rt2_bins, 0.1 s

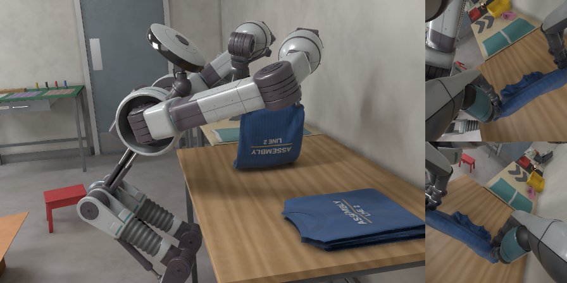R 612 100 273, 12 -29 -95, -35 88 -32, 0, tips 22 44 154, 30 63 155, 9 61 154. L 417 23 271, 12 -30 -95, 36 -88 32, 0, tips 22 -46 153, 30 -64 155, 7 -64 154. Base. Camera 540 -1544 608, -16 95 -28, 99 15 -5

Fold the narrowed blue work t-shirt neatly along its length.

0 131 122 137 125 125 122 255 128 128 128 128 128 128 128 128 128 129 126 137 123 127 124 255 128 128 128 128 128 128 128 128 128 128 128 128
